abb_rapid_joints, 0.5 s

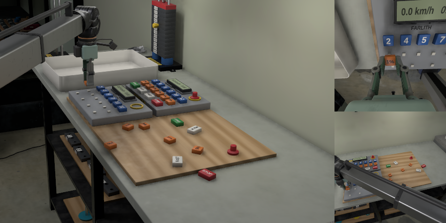R joints -47 93 253 253 0 -93 49, 702 711 84, 0 0 -100, -3 -100 0, 26. Torso joints 617. Base. Camera 169 -889 618, 44 82 -36, 89 -46 3
MoveAbsJ [-47.5,93.3,252.5,253.2,0.1,-93.2,49.2], vmax, fine, tool0;
g_MoveTo 26.1;
Set_torso [616.6];
Set_base [0.0,0.0,0.0];

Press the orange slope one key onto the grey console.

MoveAbsJ [-47.6,93.2,253.3,254.0,0.1,-93.1,49.9], vmax, fine, tool0;
g_MoveTo 0.3;
Set_base [0.0,-0.2,0.0];
